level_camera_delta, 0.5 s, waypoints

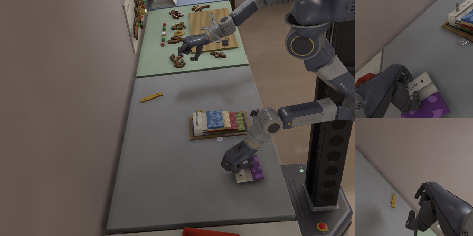R -70 781 1482, -55 84 -1, -81 -53 -25, 21, tips 16 21 107, 17 72 108, 7 44 74, -10 41 66, -22 39 60. L 88 931 898, 5 100 0, 100 -5 5, 17, tips 17 -24 107, 17 -68 108, 6 -44 65, -9 -40 58, -21 -40 52. Base. Camera 944, -8 60 80, 99 14 0

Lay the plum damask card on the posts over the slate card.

R500500500500500500501t500500500i500499500m500500499r500500499l500500500 L472451576500503499485t500489496i502511495m500499498r499499498l500498499 B500500500
